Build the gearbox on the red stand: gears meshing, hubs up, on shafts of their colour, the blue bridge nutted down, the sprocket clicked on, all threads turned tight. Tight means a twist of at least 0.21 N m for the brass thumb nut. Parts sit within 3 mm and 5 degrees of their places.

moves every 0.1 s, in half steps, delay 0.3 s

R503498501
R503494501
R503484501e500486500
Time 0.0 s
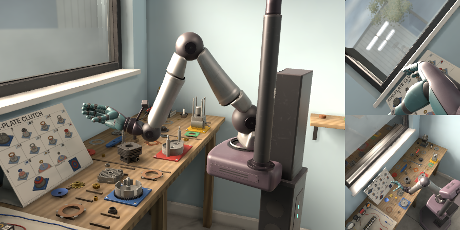C515 R425583563416483448452478585096t515488623i521606624m504606625r487607622l472604602e517521563

R503470501e497472499
R504454500e497456499
R504442500e502446499
R504434500e507440501
R503434501e507442501
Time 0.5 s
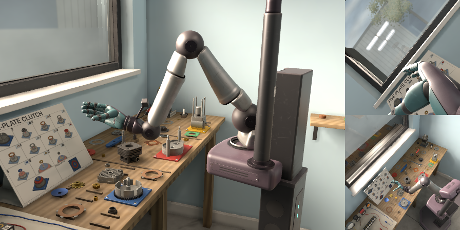C515 R425580563416483448452478585096t515488623i521606624m504606625r487607622l472604602e517517563

R503442501e503446501
R503448501e500450500
R503450501e497452499
R503450501e497452499
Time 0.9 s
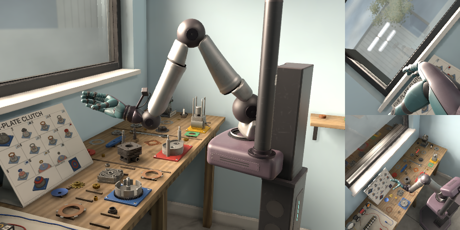C515 R426568563416483448452478585096t515488623i521606624m504606625r487607622l472604602e518506563

R503448501e497450499
R503446501e498450501
R504446500e498450501
R504448500e497450499
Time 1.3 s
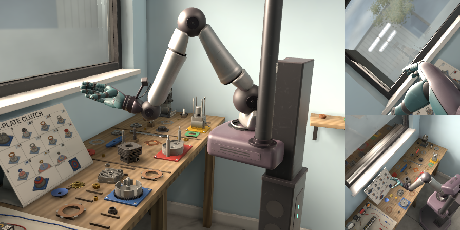C515 R425561563416483448452478585096t515488623i521606624m504606625r487607622l472604602e518499563

R504456500e492456497
R503468501e487466498
hold
hold
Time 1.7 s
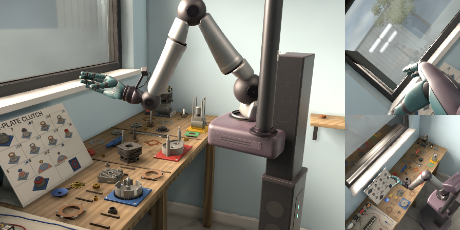C515 R425551563416483448452478585096t515488623i521606624m504606625r487607622l472604602e518490563

hold
hold
hold
hold
